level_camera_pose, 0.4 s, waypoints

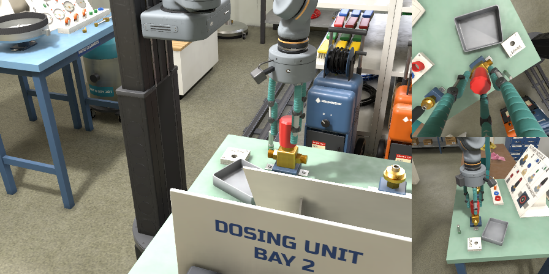R 167 541 957, 0 100 0, -95 0 31, 52. Camera 654, -2 50 87, 100 5 0
R542635489500600500405500531052

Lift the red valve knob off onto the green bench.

R542635489500600500442501581052
